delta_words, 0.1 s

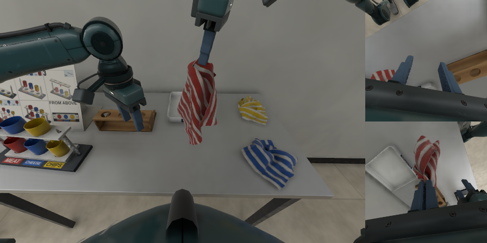R 52 116 351, -14 99 9, -35 3 -94, 3. L -143 269 288, 0 100 0, -77 0 64, 52. Base. Head 0 43. Camera 478, 0 68 73, 100 0 0

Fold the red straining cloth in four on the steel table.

R right 0 open 2 L tipaway 0
